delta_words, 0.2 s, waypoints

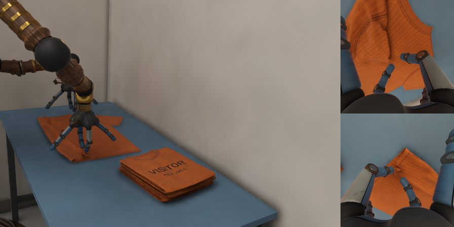R -352 631 1429, 0 100 -1, -54 1 84, 31, tips 0 -26 179, 146 0 158, 0 25 179, -145 0 158. L -541 598 1913, 0 100 0, -55 0 83, 30, tips 0 25 179, 145 0 158, 0 -25 179, -146 0 157. Base. Camera 1489, 2 30 96, 100 -7 0

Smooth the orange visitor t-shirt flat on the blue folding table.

R right 2 up 18 away 1 tipaway 0 close 1t500500500i500500500m500500500r500500500 L right 0 tipaway 0 open 1t500502500i500500500m500500500r500500500 B500500500
